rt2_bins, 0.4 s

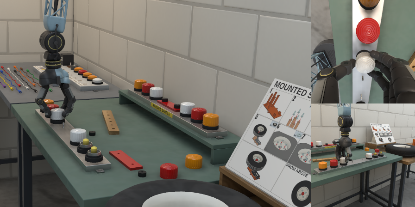R 511 213 916, 5 -2 -100, 97 -25 6, 48, tips 0 -31 174, 30 26 176, 0 41 179, -30 24 176. Camera -478 -1518 1448, 64 73 -24, 76 -65 5

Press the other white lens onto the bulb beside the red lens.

0 128 128 118 128 128 128 198 128 128 128 128 128 128 128 128 128 128 128 128
